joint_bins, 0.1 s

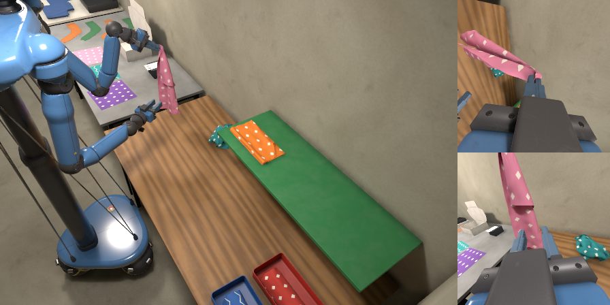R joints -25 -18 107 97 -7 -97, 486 5 310, 85 53 0, 53 -85 0, 33. L joints -15 24 137 -9 -106 88, 571 117 552, 82 -6 -57, 56 -14 82, 2. Torso joints 845. Base. Camera 82 -1344 1348, 38 59 -72, 85 -52 2

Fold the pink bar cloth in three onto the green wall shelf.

128 128 128 128 128 128 91 128 128 128 128 128 128 1 128 128 128 128
